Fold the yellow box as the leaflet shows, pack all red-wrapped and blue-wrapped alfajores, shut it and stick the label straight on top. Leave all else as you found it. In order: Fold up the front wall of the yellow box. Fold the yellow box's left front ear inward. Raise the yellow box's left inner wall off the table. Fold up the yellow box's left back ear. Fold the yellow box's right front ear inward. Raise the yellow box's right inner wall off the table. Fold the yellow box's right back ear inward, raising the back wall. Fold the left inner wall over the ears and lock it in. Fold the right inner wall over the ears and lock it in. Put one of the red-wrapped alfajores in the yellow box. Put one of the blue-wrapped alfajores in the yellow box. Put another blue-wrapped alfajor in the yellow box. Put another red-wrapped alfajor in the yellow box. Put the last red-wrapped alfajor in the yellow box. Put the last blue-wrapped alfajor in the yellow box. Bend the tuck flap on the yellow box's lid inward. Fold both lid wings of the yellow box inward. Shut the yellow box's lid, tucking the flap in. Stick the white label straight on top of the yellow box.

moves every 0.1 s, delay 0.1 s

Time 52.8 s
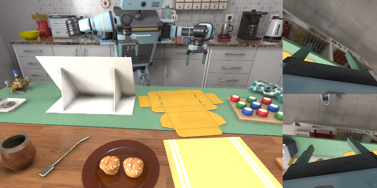C526 R474565529500600500597500525110e399522525 L589582537500600501597500526110e626538603

hold
R500497500e502506499 L500497500e499504499
R500490500e504511496 L500490500e498507498
R500482500e507511496 L500482500e496505497
R500476500499500500500e508505498 L500475500499500500500e495500497
R500473500e508498499 L500472500e494496497
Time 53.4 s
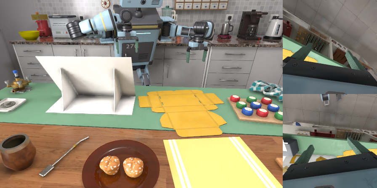C526 R474559529500600500597500525110e401525524 L589576537500600500597500525110e626540602

R500475500500500500500e507494500 L500475500e494493497
R500478500e505493501 L500479500e494491497
R500481500e505494502 L500482500e494493498
R500488500e504497503 L500488500501500500500e493496499
R500497500501500500500e503504502 L501497500e494503499
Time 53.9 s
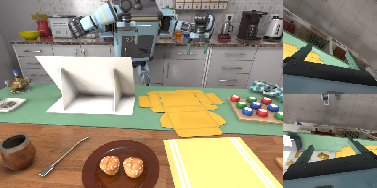C526 R474546529500600499597500525110e404522524 L589563537500600500597500525110e622536601

Re502506500 L500502500e497506499
hold
hold
hold
hold
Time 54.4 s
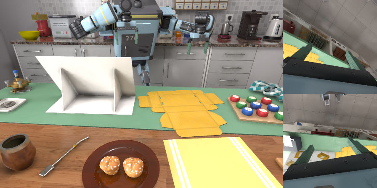C526 R474546529500600500597500525110e405524524 L589564537500600501597500525110e621537600

B502502499
B504506496
B507510493
B510515491
B514519489
B517522486
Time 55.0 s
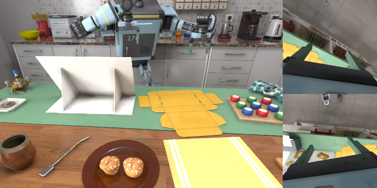C526 R477546527500600500597500523110e408523524 L592563533500600501597500524110e625537596

B519525483
B520528481
B522531480
B524533479
B526534478
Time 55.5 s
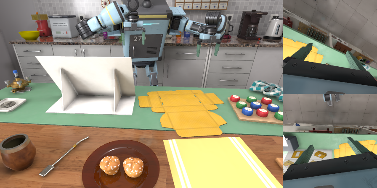C526 R486546521500600500599500517110e417523522 L601563520500600501599500517110e638537580

B527535477
B528537476
B528537476
B528537476
B527536476
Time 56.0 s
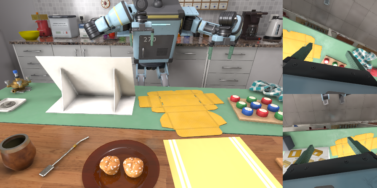C526 R499546511500600500600500508110e430523519 L613563499500600501600500508110e655537557

B526535477
B525534478
B523532480
B521529481
B520526483
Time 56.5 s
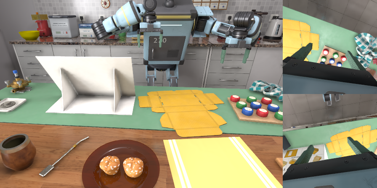C526 R510546501500600500600500499110e442523514 L623564479500600501600500500110e670537533

B518523485
B515520487
B512517489
B509513492
B506508494
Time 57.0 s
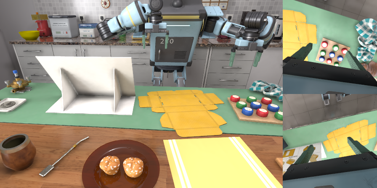C526 R516546494500600500600500494110e449523511 L628564466500600501600500494110e678537517

B503504497
hold
hold
hold
hold
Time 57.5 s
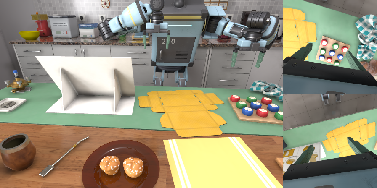C526 R517546493500600500600500493110e450523510 L629563463500600501600500493110e679537514

hold
hold
R502501501501500499500
R505502502502500498500
R508502503503501496500
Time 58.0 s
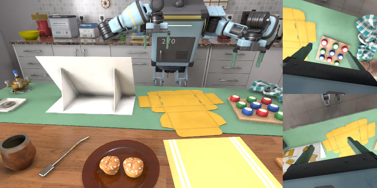C526 R517546493500600500600500493110e450524510 L629563463500600501600500493110e679537514

R510503505504501495500e498501501
R513504506505502493500e499501501
R516504507506502492500e500503500
R519504509508502490500e501505500
R522503510510503489500e501506500
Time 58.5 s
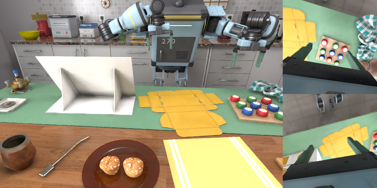C526 R524548495512599509599489490110e451525510 L629563463500600501600500493110e679537514

R524501511511505488500e501506500
R527500513513506487500e501507500
R529497513514506485500e500507501
R530494512515507484500e500508501
R531492511517509484500e501509501
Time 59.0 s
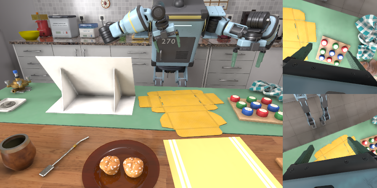C526 R536549501533591525593472478110e451528510 L629563463500600501600500493110e679537514

R532489510520511484500e501510501
R532484507521512484500e501510501
R532481503523513483500e502511501
R531478498524515483500e502511502
R530476492526516484500e502512502
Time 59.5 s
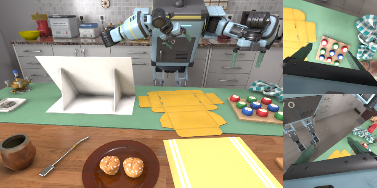C526 R556541506568559544572458445110e452533511 L629563463500600501600500493110e679537514

R527475486528517484500e502512502
R524475478530519485500e501513502
R521477470531520486500e501513503
R518480462533521486500e502513503
R513484454534522487500e502512503
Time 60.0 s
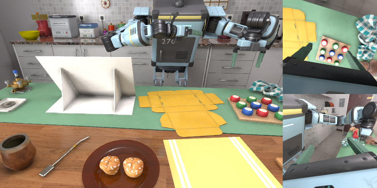C526 R570528496593513535536483408110e453540511 L629563463500600501600500493110e679537514

R508491447535522489500e502512503
R503497442537523489500e503510502
R498505436538524490500e503509501
R493514434539524492500e504507500
R489521434539524493500e505504499
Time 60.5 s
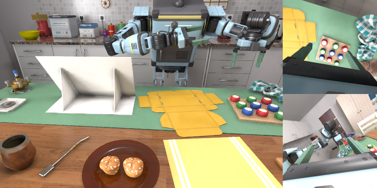C526 R573525466598482489498544410110e455545512 L629564463500600501600500493110e679537514

R486527439538522494500
R484532446536520496500
R484534453533519497500e506496495
R484535460532518498500e507496495
R484537468531515500500e506495495
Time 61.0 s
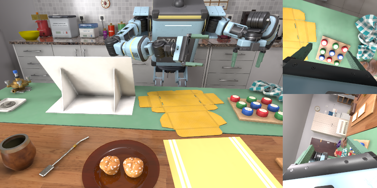C526 R565540434581497442479592466110e458545511 L629563463500600501600500493110e679537514

R484536475530514500500e506493494
R485536482529513500500e506493494
R486536488529512501500e506492494
R487535494528511502500e506492495
R488533500527510502500
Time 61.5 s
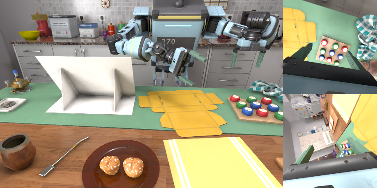C526 R556561422564534431478594527110e461542508 L629563463500600501600500493110e679537514

R489531504527509502500
R490529508526507502500
R490526512524506502500
R490523514523506502500
R492519516523506503500e506492496
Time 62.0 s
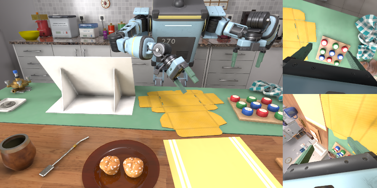C526 R550577425552567447484569571110e464538505 L629563463500600501600500493110e679537514

R493517517522505503500e507491495
R493514518520504503500e505493496
R493512518519503502500e505495497
R494508517518502502500e506496497
R495506517516501502500e505496497
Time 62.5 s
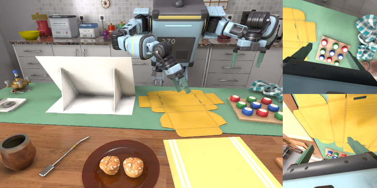C526 R545586435545585474490534593110e467535504 L629563463500600501600500493110e679537514

R496505517515501502500e504497498
R496502514513501502500e505497498
R497501512511500501500e504499499
R497501510509500501500e503498499
R498500509507500501500
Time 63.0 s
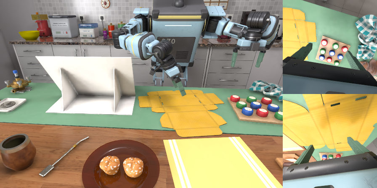C526 R543588443543590496491508599110e469533502 L629563463500600501600500493110e679537514

R499499506505500500500
R500500504503500500500
hold
hold
R500500500500500500460 L493502502500504500460e500498499
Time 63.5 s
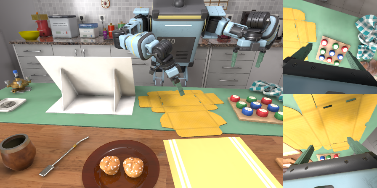C526 R543588446542591504491500600110e470533502 L629563463500600501600500493110e679537514

R500500500500500500460 L484505505500509500460e498494496
R500500500500500500460 L475509507499514499460e497490494
R500500500500500500469 L467511509499518499469e494489491
L464512511499520499500e490490488
L463512511499521499500e488491487
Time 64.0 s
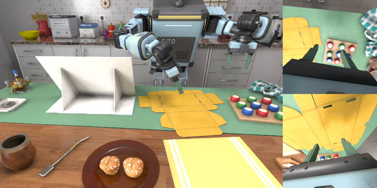C526 R543588446542591504491500600066e470533502 L619567467501600500596499474066e677533511

L463513511499521500500e484497486
L463513511499521500500e481504486
L464513511499521499500e477507485
L464512510499521499500
L463513511500521499500
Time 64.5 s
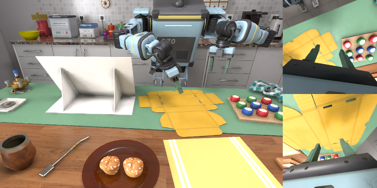C526 R543588446542591504491500600064e470533502 L599574473502600497578496438064e668533503

L463513511499520499500
L464513511499520499500
L464512511499521500500
L463513511499521500500
L463513511499520499500
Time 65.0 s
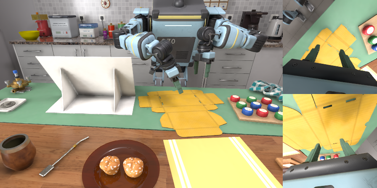C526 R543588446542591504491500600064e470533502 L579581479502600495548494412064e652537496

L464513511499520499500e469503491
L465512510499520500500
L472509508499515500500
L481506506500510500500
L491503503500506500500
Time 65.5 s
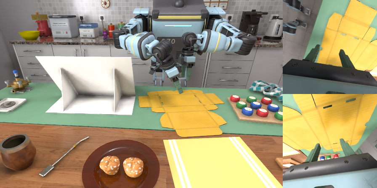C526 R543588446542591504491500600064e470533502 L560588485501600492514492401064e636540492

hold
L500500500
hold
R499502499
R499511499 L501501501
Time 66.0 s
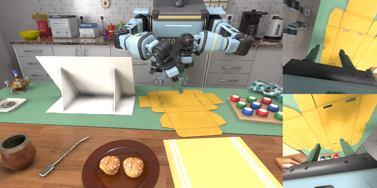C526 R543588446542591504491500600064e470533502 L558588486501600492508492401064e634540492

R500522500 L503503502500501500500
R500532500 L504505503500502500500
R499535499e505515502 L505506504500502500500
R499533499e506513502 L506508506500503500500
R500528500 L507509508500504500500
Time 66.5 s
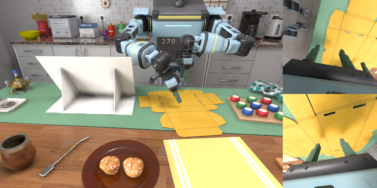C526 R542602446542591504491500600064e472539503 L559591487500600492506492400064e636541492

R501520502499501500500 L509510508500504500500
R501514504500502500500 L510511509500504500500
R502510511500504500500 L509511508500504500500
R504510518500505501500 L508510507500504500500
R506510525501506501500 L506508506500503500500
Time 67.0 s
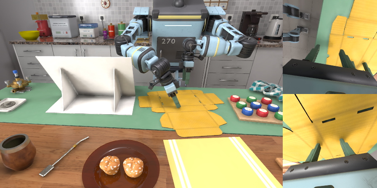C526 R542608447543590501496501600063e472543504 L564597492500600492498492400064e641544494

R508511528502506500500 L506507506500502500500
R509510528501505500500 L505505504500502500500
R509510525501505500500e491502504 L503503502
R507510518
R506510512
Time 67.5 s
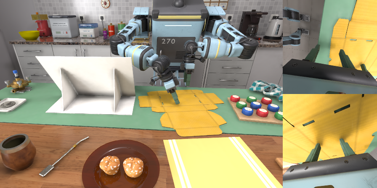C526 R544608456542591496506501600064e464542507 L566600494499600492494492400064e644546496

L501500500
hold
R504509507
R503504505
R501499501
R499497491500497500500
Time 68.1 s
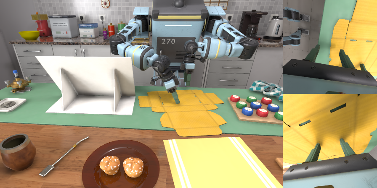C526 R545608457542591497506500600064e464542507 L567600494500600492495492400064e644546496

R496495480500493500500
R495497475500491500500
R496501477500491500500
R498507487500494500500
R500511497 L499500500
